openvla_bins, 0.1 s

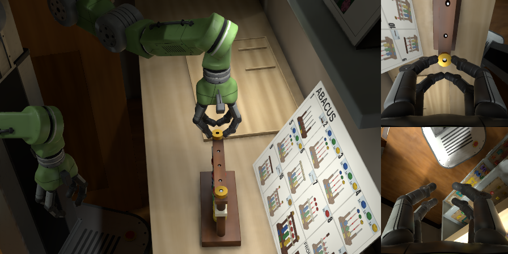R -303 184 1230, 4 75 66, 69 -50 52, 30, tips 18 -23 146, 18 23 147, -18 23 147, -18 -23 147. L 63 2 1211, 4 75 66, -100 5 0, 21, tips 19 18 146, 18 -19 146, -18 -7 142, -18 7 142. Base. Camera 982, -4 -75 -66

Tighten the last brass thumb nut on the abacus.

128 128 128 128 128 128 61 128 128 128 128 128 128 128 128 128 128 128 128 131 129 127 130 162 158 12 128 128 128 128 128 128 128 128 128 128 128 128 128 128 128
